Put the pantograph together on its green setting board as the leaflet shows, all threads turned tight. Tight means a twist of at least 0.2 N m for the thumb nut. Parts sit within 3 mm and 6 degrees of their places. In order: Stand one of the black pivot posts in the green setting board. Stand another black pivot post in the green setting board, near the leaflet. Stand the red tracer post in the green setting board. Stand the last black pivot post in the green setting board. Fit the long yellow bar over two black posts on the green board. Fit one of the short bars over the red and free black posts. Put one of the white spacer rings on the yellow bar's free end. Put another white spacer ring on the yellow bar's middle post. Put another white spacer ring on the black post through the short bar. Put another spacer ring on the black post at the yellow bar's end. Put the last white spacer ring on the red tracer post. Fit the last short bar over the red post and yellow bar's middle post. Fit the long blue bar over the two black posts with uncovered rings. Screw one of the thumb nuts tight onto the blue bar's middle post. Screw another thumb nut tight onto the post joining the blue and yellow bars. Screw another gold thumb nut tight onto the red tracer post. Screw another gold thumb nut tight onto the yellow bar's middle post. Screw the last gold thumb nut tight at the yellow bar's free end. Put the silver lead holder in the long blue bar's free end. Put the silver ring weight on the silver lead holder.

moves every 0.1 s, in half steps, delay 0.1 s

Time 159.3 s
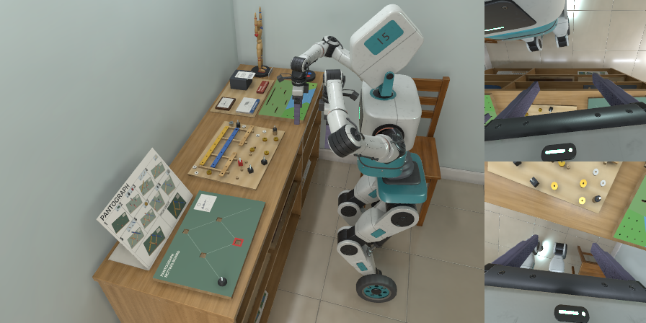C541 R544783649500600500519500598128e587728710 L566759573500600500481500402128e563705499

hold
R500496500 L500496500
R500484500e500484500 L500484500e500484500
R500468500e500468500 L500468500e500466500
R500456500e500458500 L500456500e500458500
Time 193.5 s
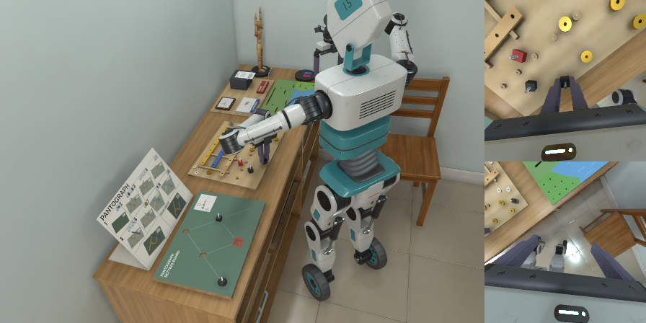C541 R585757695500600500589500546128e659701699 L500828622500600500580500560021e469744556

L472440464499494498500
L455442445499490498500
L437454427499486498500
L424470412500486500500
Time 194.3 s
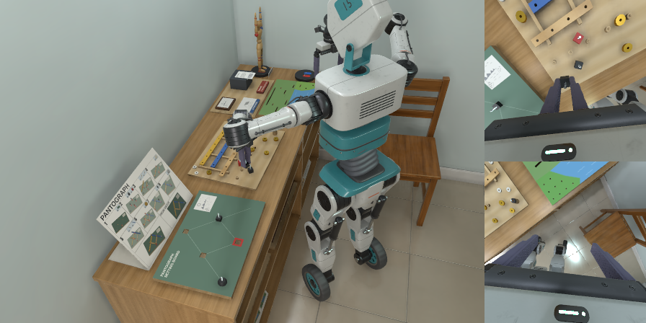C541 R585757695500600500589500546128e659701699 L474811592500600500567500574021e481707524

L416500403500484500500e540458466
L418500402498484501500e531470476
L419498404498484501500e525480481
L416500403498482501500e519490483
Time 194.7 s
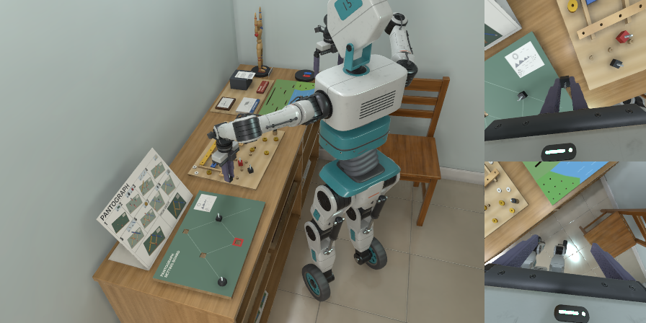C541 R585757695500600500589500546128e659701699 L457811573501600501559499581021e487701518

L416500403500482500500
L418500402500484500500
L419500404499484503500
L417502405499484503500
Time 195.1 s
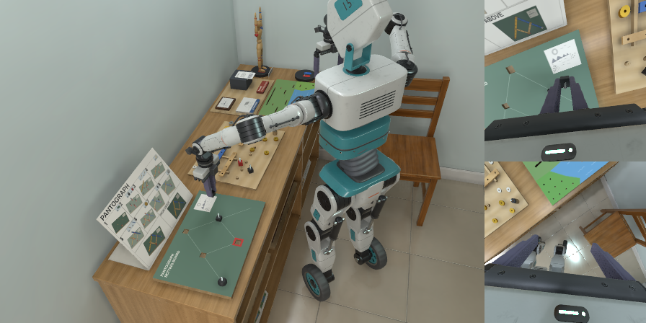C541 R585757695500600500589500546128e659701699 L439811551501600501547498588021e489701516

L417508405498484501500
L423518409498484501500
L433530424496486502500
L447540440497490503500
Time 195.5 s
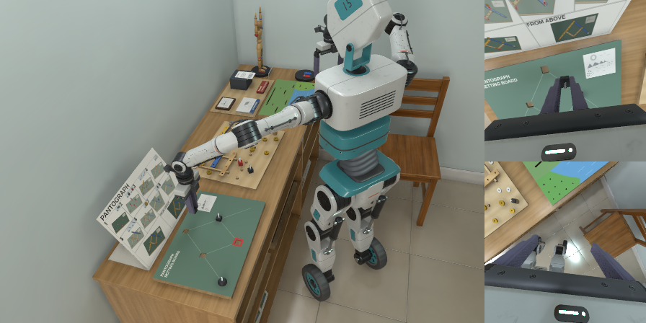C541 R585757695500600500589500546128e659701699 L421813531501600501536498593021e484708519

L466544460499494503500
L480542478498496501500
L492532490
L497520497
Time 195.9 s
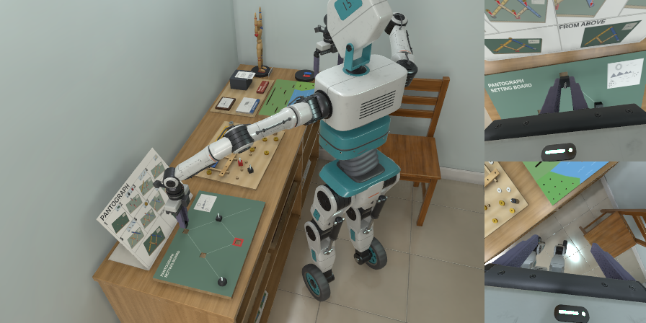C541 R585757695500600500589500546128e659701699 L412823521501600501530499595021e477719527

L500510500
hold
hold
hold
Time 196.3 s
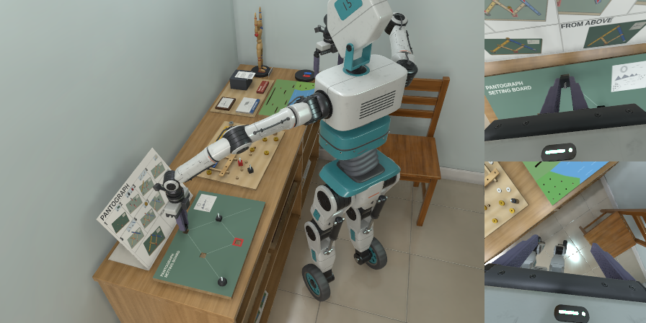C541 R585757695500600500589500546128e659701699 L412825521500600500530500595021e477719528

hold
L502504499
L502508499
L500510500
L500508500
L503508501
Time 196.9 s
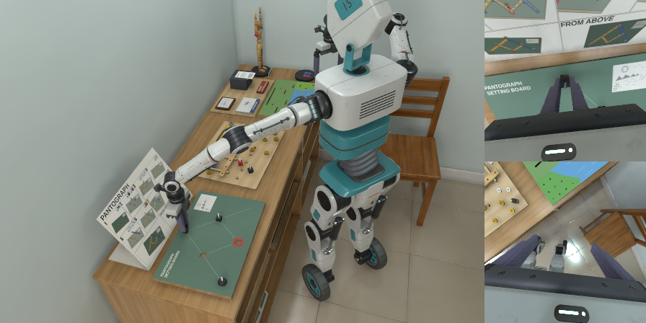C541 R585757695500600500589500546128e659701699 L412826521500600500530500595021e476720528

L503510501
L500510500
L499510498
L500508500
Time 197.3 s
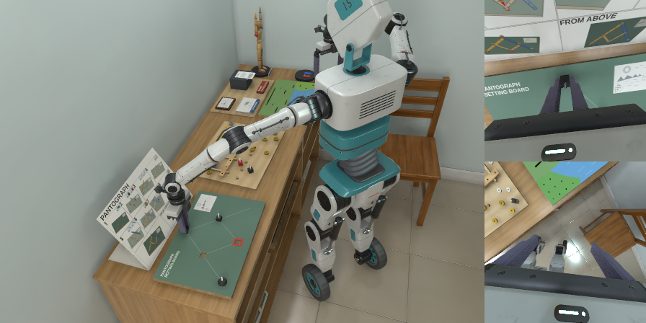C541 R585757695500600500589500546128e659701699 L413828521500600500530500595021e476721529

L500508500
L500510500
L500508500
L500504500
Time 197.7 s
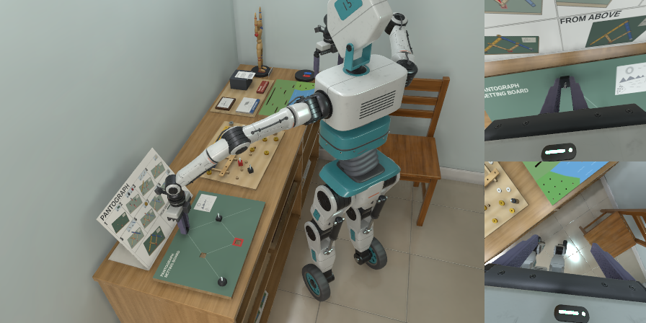C541 R585757695500600500589500546128e659701699 L413830521500600500530500595021e475722531

hold
L500502500
hold
L500502500500500500515
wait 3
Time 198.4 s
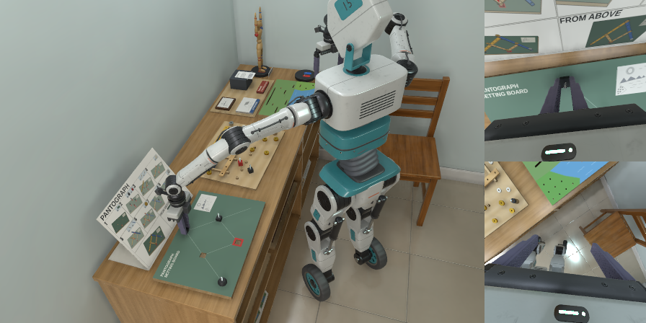C541 R585757695500600500589500546128e659701699 L413830521500600500530500595025e475722531

hold
L500490500
L500476500
L500460500
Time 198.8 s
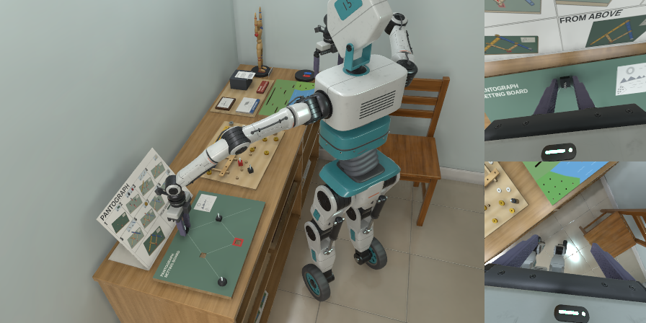C541 R585757695500600500589500546128e659701699 L413829521500600500530500595036e476721529

L502450504e521478467
L507446512500498500500e527472465
L515450524
L525466544500494500500
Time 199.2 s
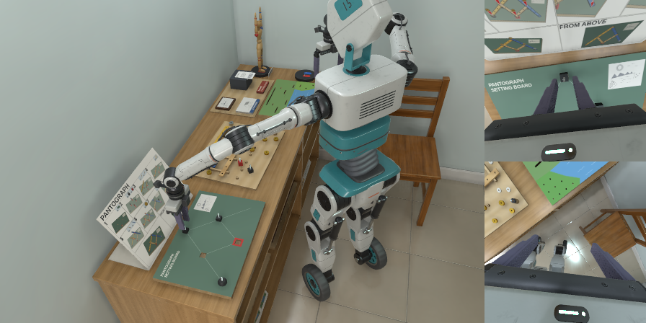C541 R585757695500600500589500546128e659701699 L413820522500600500530500595036e479716524

L537482567502492499500
L549494586502490499500
L557498600500488500500
L560500607499486498500
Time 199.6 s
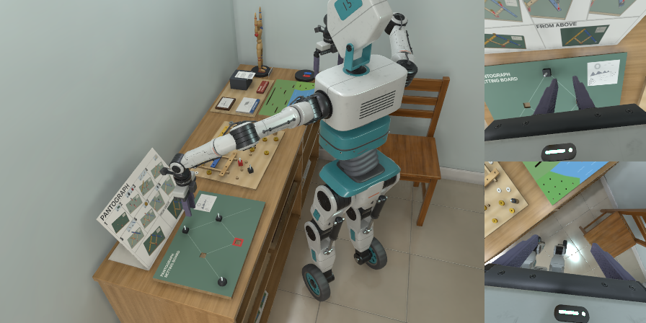C541 R585757695500600500589500546128e659701699 L421815536499600500524500597036e484709519

L561500609501486497500
L561502609502486499500e494502507
L560502607502486499500e490510508
L561500609502486499500e483516516
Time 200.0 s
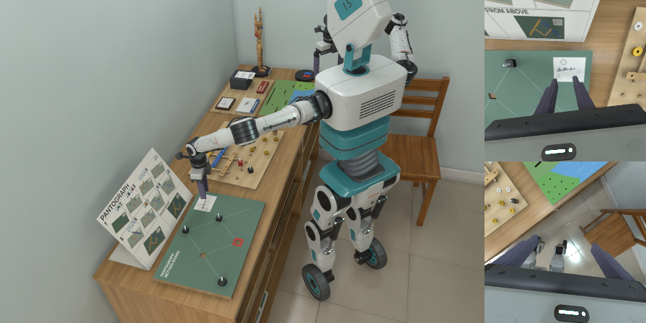C541 R585757695500600500589500546128e659701699 L436815563499600500513500599036e483707521

L561500609501488497500
L560500607499488498500
L560502607500486500500
L561502609502486499500
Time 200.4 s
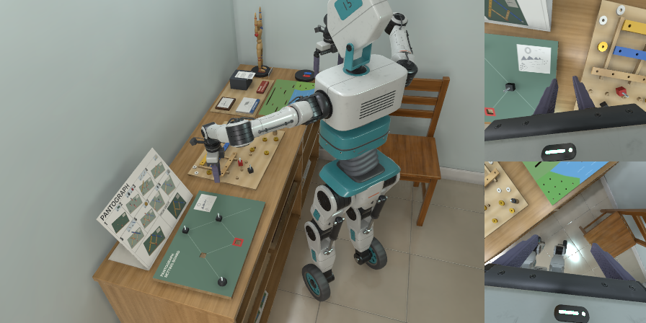C541 R585757695500600500589500546128e659701699 L450814587500600499504501600036e477713528

L560500607502486499500
L559500605500486500500
L557500600500488500500
L546502585502490499500
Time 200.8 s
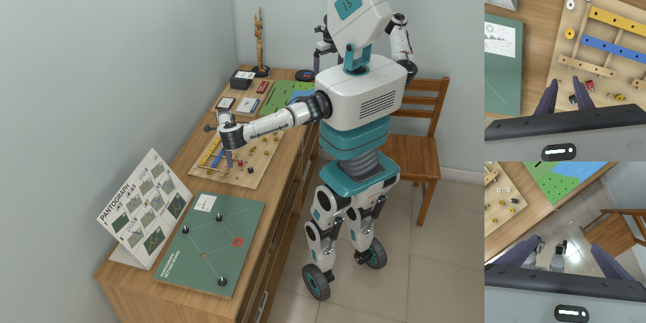C541 R585757695500600500589500546128e659701699 L461815607499600500494500600036e472723537

L535506563502492499500
L523512540
L512514523500498500500
L506512508
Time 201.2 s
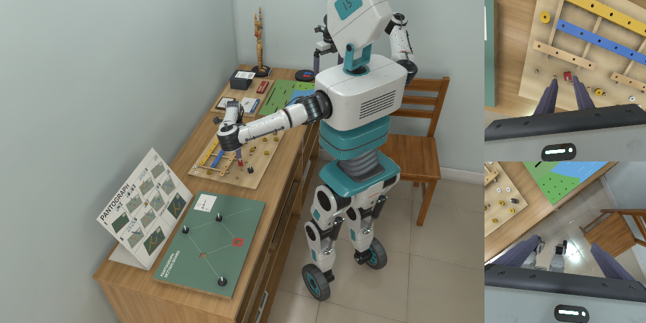C541 R585757695500600500589500546128e659701699 L470816622500600500489500599036e468733548

L501510502
hold
hold
hold
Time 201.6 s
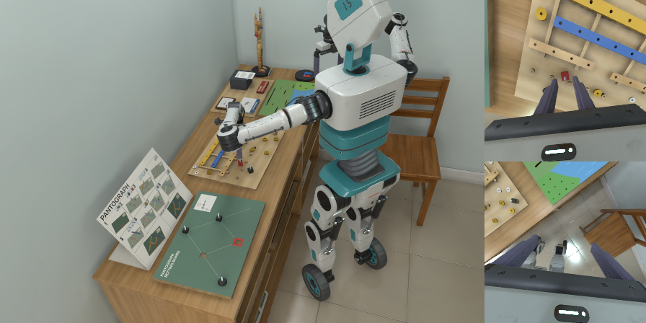C541 R585757695500600500589500546128e659701699 L470818623500600500488500599036e468735550

L502514499
L502528499500498500500
L500538500
L500542500502498499500
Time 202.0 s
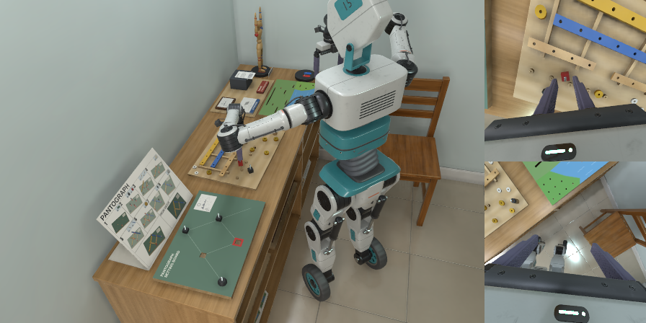C541 R585757695500600500589500546128e659701699 L470821623500600500487500599036e468736550

L502538499
L500528500
L500518500
L500510500
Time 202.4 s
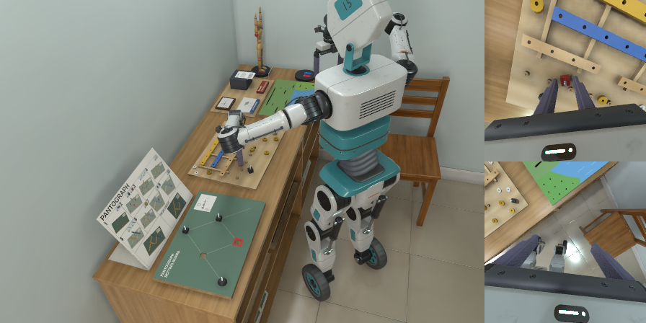C541 R585757695500600500589500546128e659701699 L470830623500600500486500599036e469739551

L500504500
hold
hold
L500500500500500500480
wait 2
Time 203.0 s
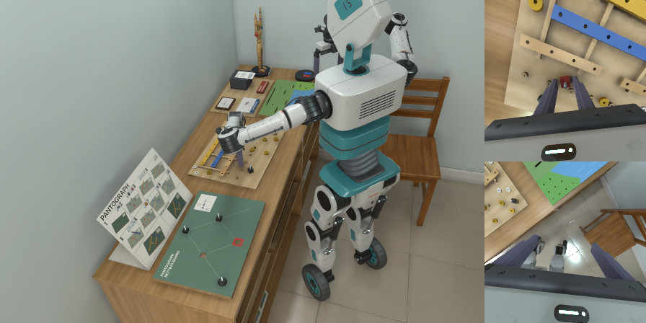C541 R585757695500600500589500546128e659701699 L470831623500600501486499599036e469739551

hold
hold
hold
L500500500500500500493
hold
L500500500500500500504
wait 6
L500488500
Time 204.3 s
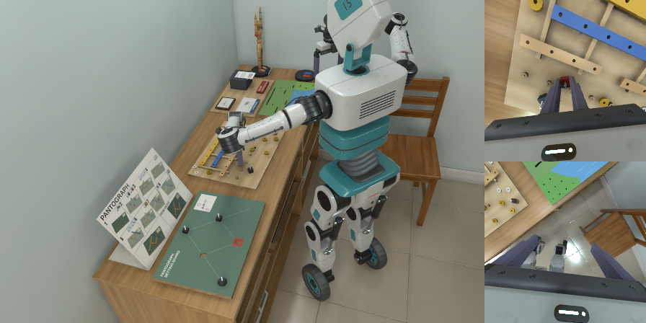C541 R585757695500600500589500546128e659701699 L470831623500600501486500599021e469739551

L500474500
L500456496500498500500
L499444487498496501500
L499438466498492501500
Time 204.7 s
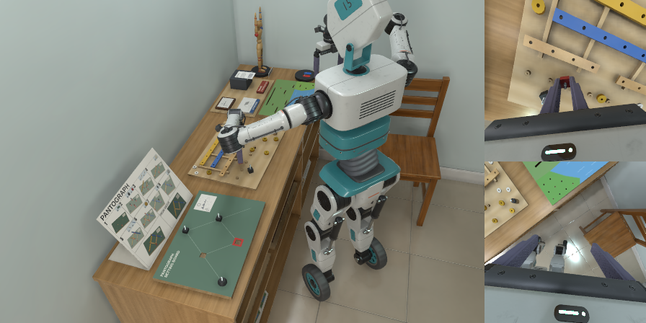C541 R585757695500600500589500546128e659701699 L470825623500600501486499599021e469737550

L498440442500484500500
L499456414499476498500
L499472390499472498500
L498486377499468498500e553406409
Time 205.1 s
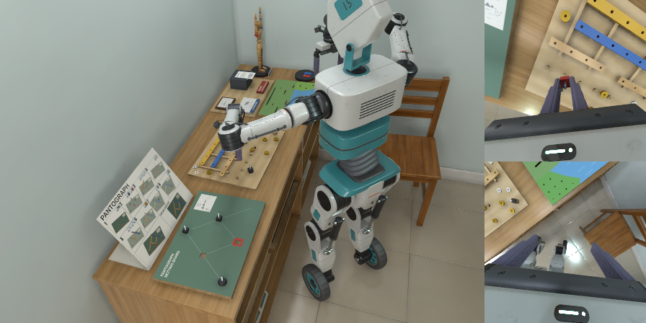C541 R585757695500600500589500546128e659701699 L470812607499600500472499596021e474718533

L498496371499464498500
L498500371499464498500
L499502368497466499500
L497500369498466501500
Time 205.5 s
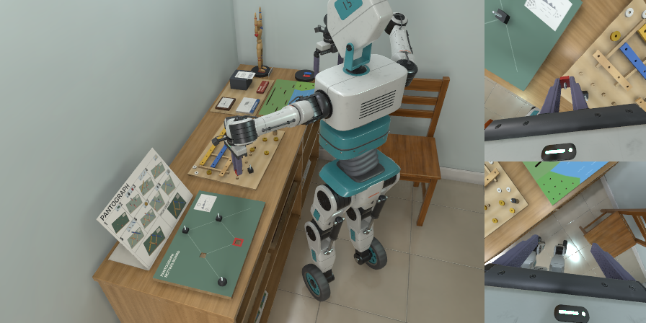C541 R585757695500600500589500546128e659701699 L469811578500600500447500585021e489699517

L497500369500464500500e575442462
L497500369499464498500e572458465
L497498369497466499500e567470470
L497498369498466501500e563478474
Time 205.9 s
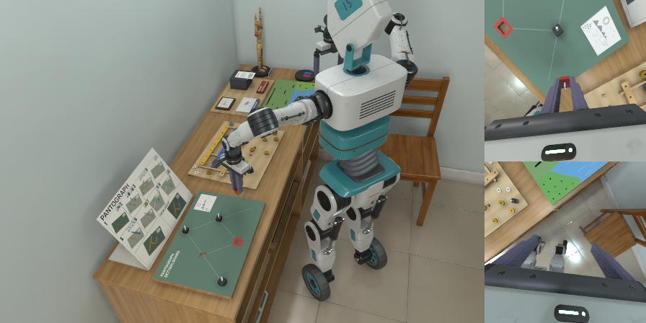C541 R585757695500600500589500546128e659701699 L469811553500600501428500570021e501690511

L498502371498464501500e556490474
L498508371497466499500e547504474
L496516376499468498500
L496528393500472500500
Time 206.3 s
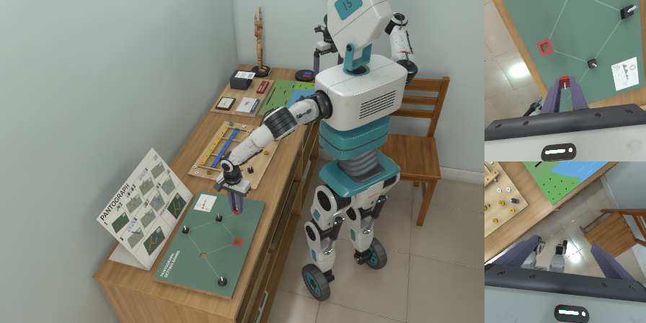C541 R585757695500600500589500546128e659701699 L468812524500600500412500548021e514688504

L499538414498476501500
L500542444496484502500
L498542470498492501500e489528494
L499532487e490524496
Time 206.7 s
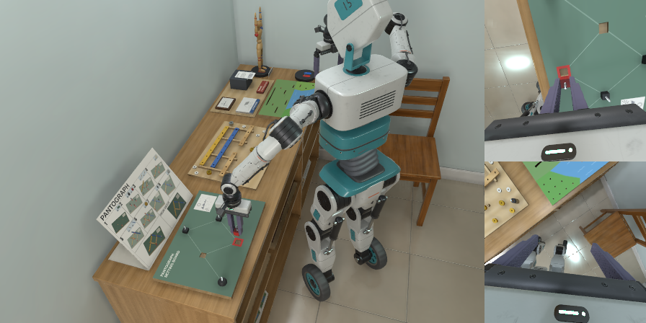C541 R585757695500600500589500546128e659701699 L468821504500600500405500531021e516697500

L498520496e491512499
L500510500e494506500
Le498500501
hold
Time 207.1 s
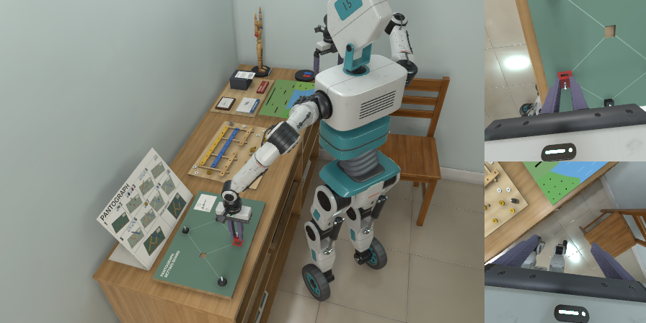C541 R585757695500600500589500546128e659701699 L468825503500600500405500530021e515699500

hold
hold
L500504500
L500508500
L498508501
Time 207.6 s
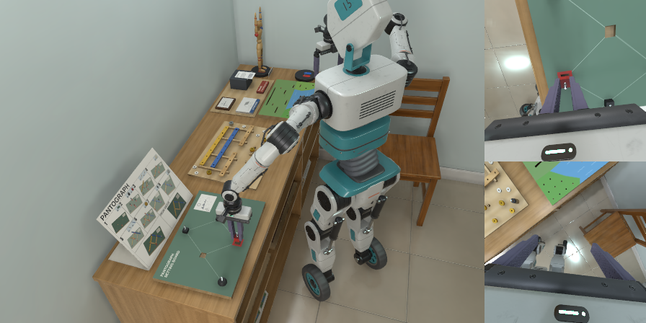C541 R585757695500600500589500546128e659701699 L468825503500600500405500530021e514699500

L500508500
L500510500
L500510500
L500508500
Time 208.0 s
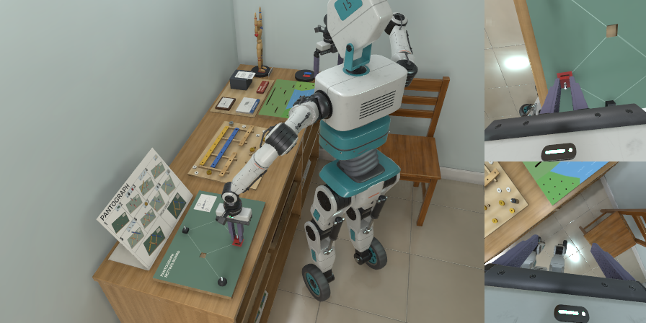C541 R585757695500600500589500546128e659701699 L468827503500600500405500530021e513700500

L500508500
L500508500
L500508500
L500510500
